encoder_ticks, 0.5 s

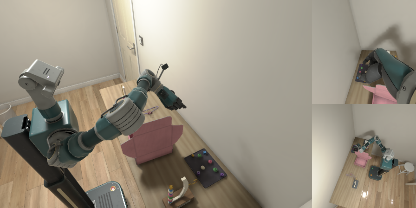R joints 129 22 -118 93 -106 101 -10, 635 -135 443, 70 -8 -71, -10 -100 1, 21, tips 15 22 124, 15 72 125, 7 43 74, -10 40 66, -21 39 60. Torso joints 723. Base. Camera 255 -678 1000, 30 70 -65, 90 -43 -4
3518,2301,705,3111,840,3197,1931,21,15,22,124,15,72,125,7,43,74,-10,40,66,-21,39,60,723,0,0,2048

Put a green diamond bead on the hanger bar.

3482,2458,625,3205,724,3120,1946,21,15,22,124,15,71,125,7,43,74,-10,40,66,-21,39,60,723,0,0,2048
